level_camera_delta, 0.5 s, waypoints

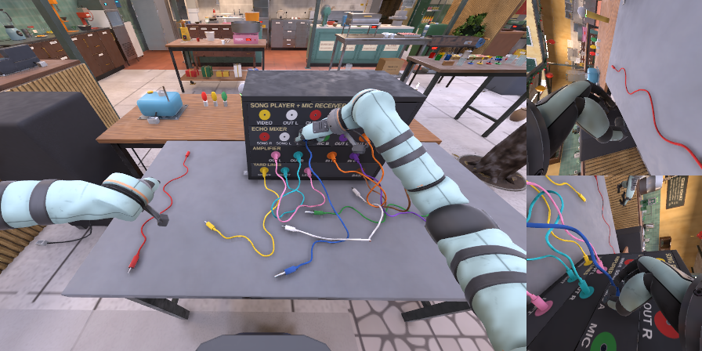R 133 323 465, -4 85 53, -100 -5 0, 0, tips 16 32 89, 16 46 90, 5 37 53. L -330 404 304, -52 85 7, -4 5 -100, 13, tips 14 -21 91, 14 -58 92, 6 -37 62. Base. Head 0 35. Camera 522, 0 71 71, 100 0 0

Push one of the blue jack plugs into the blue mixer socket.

R500499499499501500517t498488502i498513501m500499509 L501501503500500500501t500500499i500500500m500500500 B501500500 E499500
